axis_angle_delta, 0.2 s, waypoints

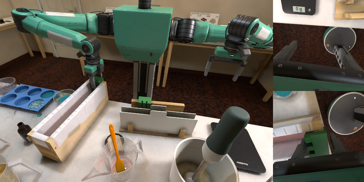R 388 -186 133, 0 -1 -100, -99 11 0, 60. L 348 417 252, 0 0 -100, -10 -99 0, 110. Base. Camera 971 159 582, -77 -16 -61, -22 97 2

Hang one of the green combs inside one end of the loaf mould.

right position: 0.0 0.0 0.0; rotation: 0.83 -0.25 0.50 0.2
left position: 0.0 0.0 0.0
base: 0.0 0.0 0.0
